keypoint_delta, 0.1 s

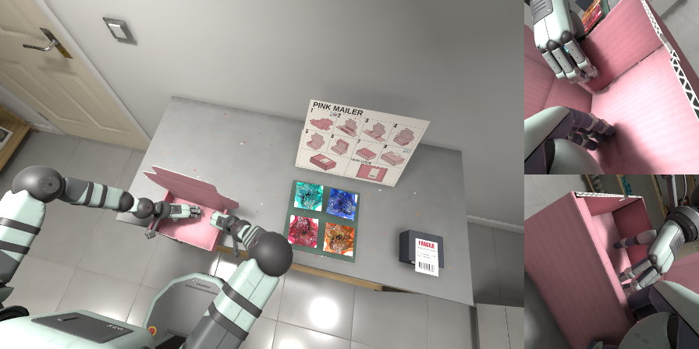R -152 980 220, 5 95 30, -96 -4 29, 12, tips 14 27 104, 18 52 105, 3 52 105, -10 51 101. L -294 1006 239, 2 100 1, -98 2 -19, 77, tips 12 5 104, 17 -84 105, 4 -85 105, -11 -85 102. Base. Camera 1819, 0 92 39, 100 0 0

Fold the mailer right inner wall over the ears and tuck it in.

R501498502489500504511500497t502526488i499483493m501488495r500498499 L498511499500498500491501497t501496501i500500500m500500501r500500500 B500500500
